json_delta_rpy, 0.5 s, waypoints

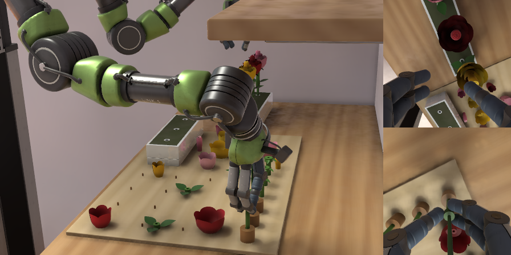R 651 -297 87, 0 1 -100, -35 -94 -1, 6, tips 0 -12 146, 12 9 147, -12 12 147. L 499 420 251, 0 1 -100, 85 -52 0, 43, tips 0 31 145, 12 -30 146, -12 -30 146. Base. Camera 797 -1203 546, -25 91 -32, 97 25 -4

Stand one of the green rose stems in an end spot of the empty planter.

{"right": {"position": {"x": -0.5, "y": 1.7, "z": 29.8}, "grip": 0.01, "thumb": {"thumb_x": 0.0, "thumb_y": 2.0, "thumb_z": -1.0}, "index": {"index_x": 0.0, "index_y": -1.0, "index_z": -1.0}, "middle": {"middle_x": 0.0, "middle_y": -3.0, "middle_z": -1.0}}, "left": {"thumb": {"thumb_x": 0.0, "thumb_y": -0.5, "thumb_z": 0.7}, "index": {"index_x": 0.0, "index_y": 0.5, "index_z": 0.7}, "middle": {"middle_x": 0.0, "middle_y": 0.5, "middle_z": 0.7}}, "base": {"forward": -0.1, "left": 0.1, "turn_left": 0.0}}
